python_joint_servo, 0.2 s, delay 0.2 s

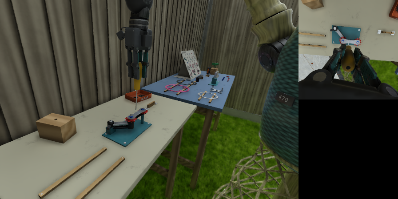R joints 152 17 23 115 -34 -49 81, 644 -139 248, -1 0 -100, -68 -73 1, 25. Torso joints 594. Camera 609 415 369, -2 -93 -38, -100 0 6
arm.servo_j([2.658, 0.295, 0.407, 2.015, -0.588, -0.861, 1.412])
arm.gripper.move(0.025)
torso.move(0.594)

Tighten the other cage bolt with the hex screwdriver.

arm.servo_j([2.586, 0.323, 0.505, 1.966, -0.673, -0.906, 1.180])
arm.gripper.move(0.000)
